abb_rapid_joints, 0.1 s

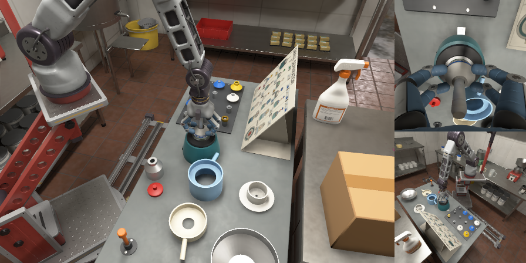R joints 45 46 115 0 19 0, 549 -351 899, 0 0 -100, 71 -71 1, 39, tips 19 -29 131, 18 26 131, -18 26 131, -18 -28 131. Torso joints 544. Base. Camera 153 -955 1625, 37 60 -71, 83 -55 -3
MoveAbsJ [45.1,45.7,114.8,0.1,19.1,-0.1], vmax, fine, tool0;
g_MoveTo 39.2;
Set_thumb [18.8,-28.7,130.6];
Set_index [18.4,26.5,130.6];
Set_middle [-18.4,25.9,130.8];
Set_ring [-18.4,-27.6,130.7];
Set_torso [543.7];
Set_base [0.0,0.0,0.0];

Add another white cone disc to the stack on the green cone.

g_MoveTo 24.3;
Set_thumb [18.8,-25.7,129.6];
Set_index [18.4,22.5,129.6];
Set_middle [-18.4,20.9,128.8];
Set_ring [-18.4,-21.6,128.7];
Set_base [-0.1,0.0,0.0];
